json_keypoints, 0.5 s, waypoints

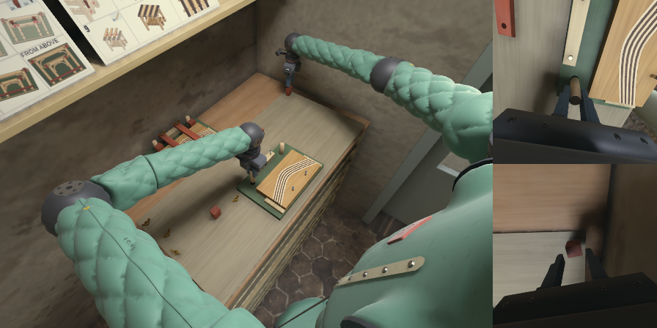R 945 -673 92, 0 0 -100, 35 -94 0, 40. L 640 -133 105, 0 -1 -100, -99 -14 0, 19. Base. Camera 199 224 914, 48 -36 -80, -66 -75 -5
{"right": {"points": [945.3, -673.4, 212.4, 934.9, -645.1, 92.4, 955.7, -701.6, 92.4]}, "left": {"points": [640.2, -132.1, 224.8, 620.7, -135.5, 104.9, 659.0, -129.9, 104.7]}, "base": [0.0, 0.0, 0.000]}

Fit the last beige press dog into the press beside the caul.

{"right": {"points": [945.9, -675.0, 211.1, 935.5, -646.6, 91.1, 956.2, -703.0, 91.0]}, "left": {"points": [640.9, -133.3, 223.8, 630.6, -135.2, 103.8, 650.4, -132.3, 103.8]}}
